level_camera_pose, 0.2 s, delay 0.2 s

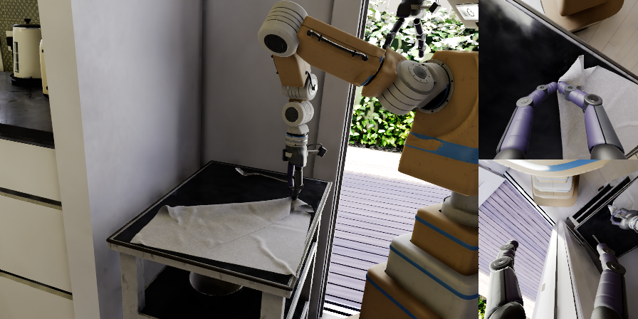R 481 72 1172, 0 100 0, -91 0 -42, 126, tips 0 -74 146, 0 74 147. L 178 465 1018, 4 100 -4, 19 -5 -98, 0, tips 0 7 146, 0 -7 147. Camera 1182, 2 34 94, 100 -5 0
R620518543500600500409500458126t500500500i500500500 L545616504504600496519495402000t500500500i500500500

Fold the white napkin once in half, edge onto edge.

L545617505504600496521496402000t500493496i500512494
